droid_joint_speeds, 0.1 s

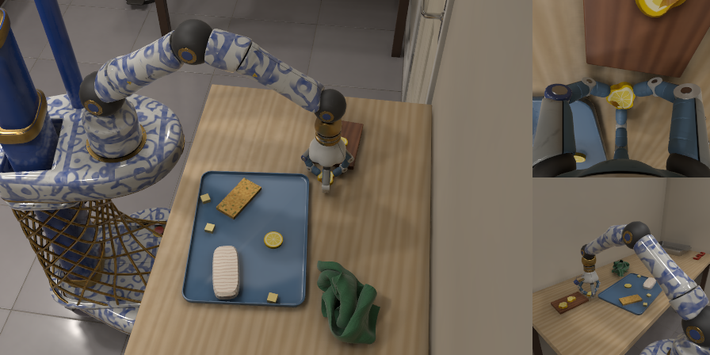R joints 18 45 2 74 -1 60 21, 605 -162 1, 1 0 -100, 80 -60 1, 37, tips 0 -25 133, 23 13 133, -24 14 133. Torso joints 468. Base. Camera 466 -1212 1274, -1 64 -77, 100 -3 -3

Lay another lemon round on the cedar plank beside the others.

[0.00, -0.04, 0.00, -0.02, 0.00, 0.05, 0.00, 0.85, 0.000, 0.000, 0.000, 0.000, 0.000, 0.000, 0.000, 0.000, 0.000, 0.000, 0.000, 0.000, 0.00]
